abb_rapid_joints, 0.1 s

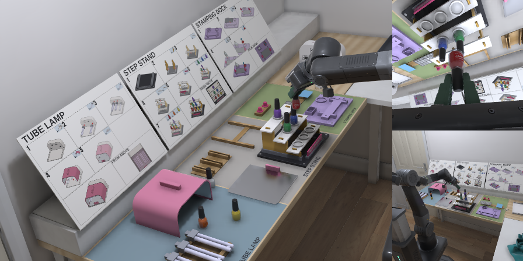R joints 1 3 99 -26 47 43, 496 -138 228, 53 -33 -78, 52 85 0, 17. Torso joints 283. Base. Camera -8 1401 1063, 43 -75 -50, -89 -43 -12
MoveAbsJ [1.0,2.6,98.8,-25.9,46.9,43.0], vmax, fine, tool0;
g_MoveTo 16.8;
Set_torso [282.9];
Set_base [0.0,0.0,0.0];

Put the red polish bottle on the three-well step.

MoveAbsJ [-1.0,3.2,105.7,-30.5,41.0,49.9], vmax, fine, tool0;
g_MoveTo 0.0;
Set_base [0.0,0.2,0.0];
